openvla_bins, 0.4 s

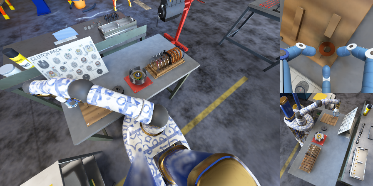R -464 47 702, 30 30 91, -82 57 9, 47, tips 0 -32 133, 27 16 132, -27 15 133. Base. Camera 688, 0 -47 -88

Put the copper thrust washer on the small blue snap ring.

127 130 129 129 126 113 84 128 128 128 128 128 128 128 128 128 128 128 128
